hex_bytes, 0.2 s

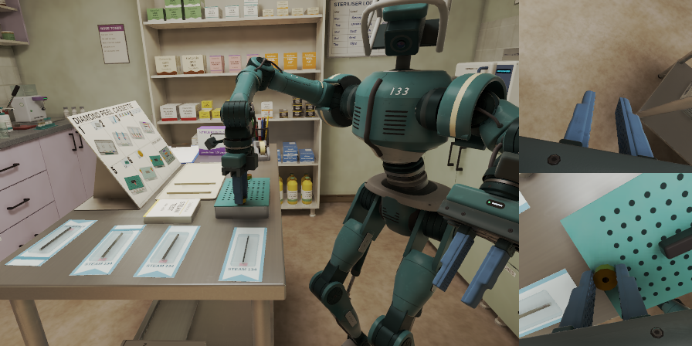R -57 309 731, 0 100 0, 29 0 96, 24. L 230 258 309, -56 77 -32, -48 1 88, 24. Base. Camera 367, -1 32 95, 100 3 0

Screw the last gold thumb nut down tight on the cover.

80C80B802813806D09D6D800800800800800800C85800800800
